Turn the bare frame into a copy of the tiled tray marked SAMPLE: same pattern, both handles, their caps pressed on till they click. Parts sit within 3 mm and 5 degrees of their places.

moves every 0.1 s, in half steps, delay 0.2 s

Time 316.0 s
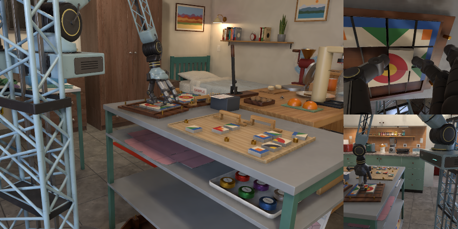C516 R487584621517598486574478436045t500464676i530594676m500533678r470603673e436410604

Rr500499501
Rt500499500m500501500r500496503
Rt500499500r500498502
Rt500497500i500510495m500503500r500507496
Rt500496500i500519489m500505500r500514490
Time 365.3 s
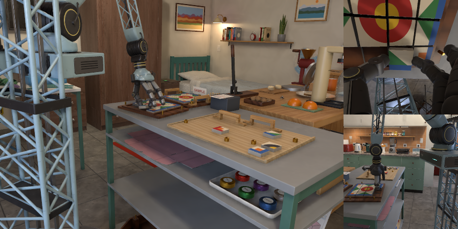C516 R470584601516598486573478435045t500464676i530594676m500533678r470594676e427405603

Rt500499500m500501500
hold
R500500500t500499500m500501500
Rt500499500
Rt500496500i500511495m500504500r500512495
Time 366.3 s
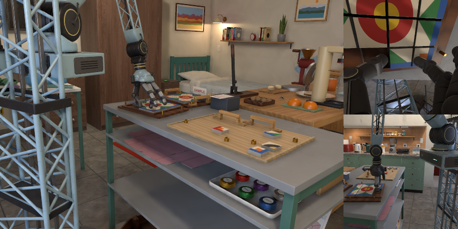C516 R470584601516598486573479435055t500460676i530612667m500538678r470612667e427405603

R528468481500502500500i500507495r500506495
R550470466502504501500i500505496
R573474453503504504500r500504497
R587478445503504504500i500501499e567484447
R593482441503506504500i500503497e563492455
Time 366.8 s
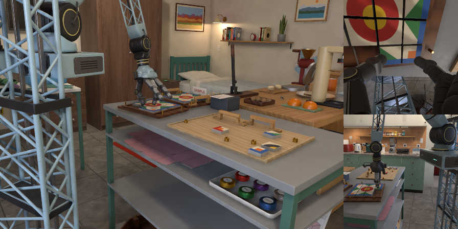C516 R478578595515598486572479434057t500459676i530624658m500539678r470622659e435399593

R594486439503506504500e562498456
R597490439504506502500e563502459
R598492437504506502500e564506457
R597494439504506502500e570508451
R597496439504506502500e571510445
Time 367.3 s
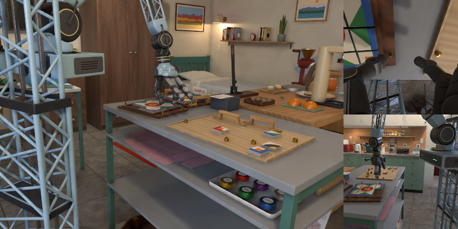C516 R503574579511599489569484430057t500459676i530622659m500539678r470625657e452398580

R598498437504506502500e570512442
R595500438504504502500e568516441
R595502438504504502500e567520443
R595502438504506502500e563524446
R597504439504506502500e561526446
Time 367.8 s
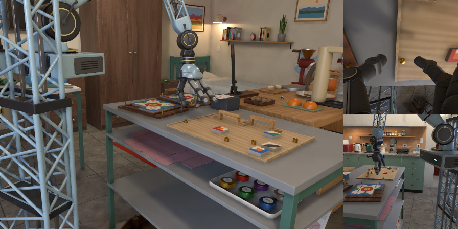C516 R529574562508599491566488426057t500459676i530622659m500539678r470625657e471402565

R597504439504506502500e559530445
R597506439504506502500e558532447
R595508438504506502500e555536448
R595508438504506502500e554540450
R595508438504506500500e552544451
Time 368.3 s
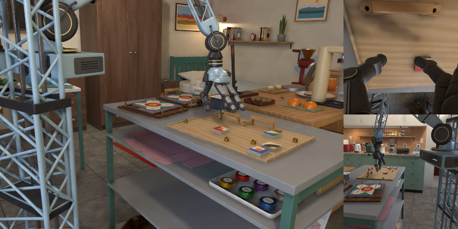C516 R555575545504600494563493422057t500459676i530622659m500539678r470625657e488411551

R597512439503506499500e552548451
R595514438502504501500e552554451
R595514438504506502500e551560452
R594514439504506500500
R588514443504506500500
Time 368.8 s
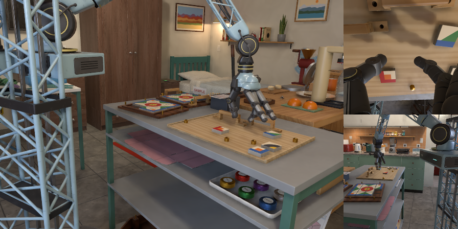C516 R581578528501600497559497419057t500459676i530622659m500539678r470625657e502426537

R578512449
R557510462503502499500
R537508477501502498500
R517504489501502498500
hold
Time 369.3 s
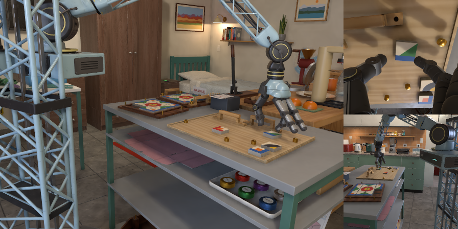C516 R601582515500600500555500417057t500459676i530622659m500539678r470625657e511441528

hold
hold
R500510504500502500500
R499522506500506500500
R498528504
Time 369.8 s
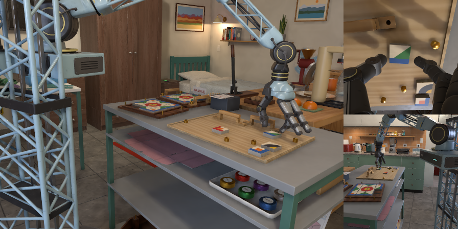C516 R602582515500600500555500416057t500459676i530622659m500539678r470625657e512442527

R499528502t500502500i500502498m500498500
R500518500t500505500m500495500
R500510500
Rt500505500i500503497m500495500
Rt500505500m500495500
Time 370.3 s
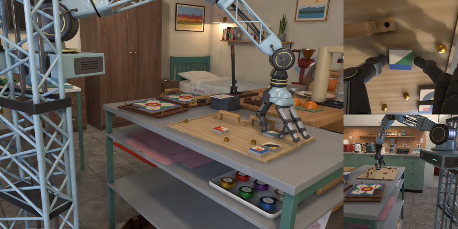C516 R602589515500600500553500415052t500461676i530621660m500536678r470625657e513445528

Rt500505500m500495500
Rt500502499m500496499
R500500500t500504499i500501499m500492498r500497502
R500492500t500507498i500496503m500487497r500493506
R497482501i500493505m500488497r500493506
R491474504t500509498i500493505m500488497r500492506
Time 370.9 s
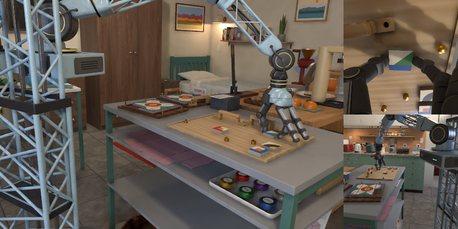C516 R602588515500600500553500415046t500464676i530618662m500533678r470622660e513445528

R483472511498498499500i500496503r500492506
R463474526i500499501r500492506
R440480540498496499500r500492505
R421480553496496498500r500492505
R411482559496496500500r500492505
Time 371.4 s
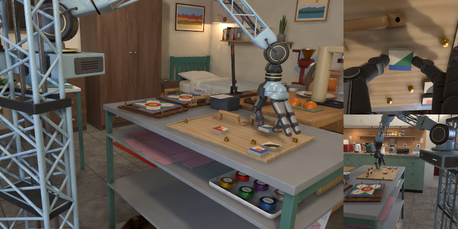C516 R594582520501600499554499416045t500464676i530608670m500533678r470610668e508435532

R408486562496494500500i500499500r500492505
R405488562496494498500
R405490562498494499500
R405490562497494501500i500495503r500499500
R406492561496494500500i500493504
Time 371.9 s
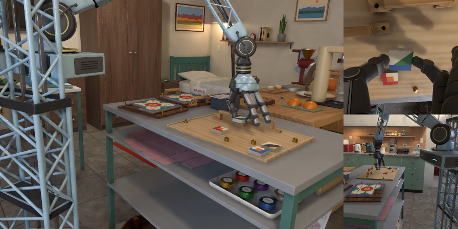C516 R570578537504600496558495419045t500464676i530607670m500533678r470600675e495418545

R407492563496494498500
R405492562496494498500r500498501
R406494561i500497501r500497501
R408494562497496501500
R407494563496494500500
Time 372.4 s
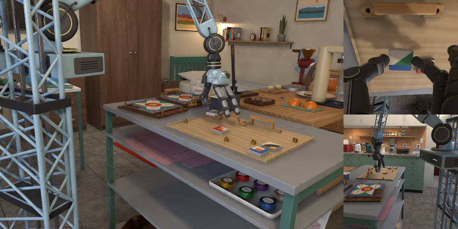C516 R544576554506600494562491422045t500464676i530600674m500533678r470598675e480407559

R405496562496494498500i500497501r500498501
R405498562496494498500i500496502
R406498561498494499500
R405498562498494499500
R405500562496494498500e433488553
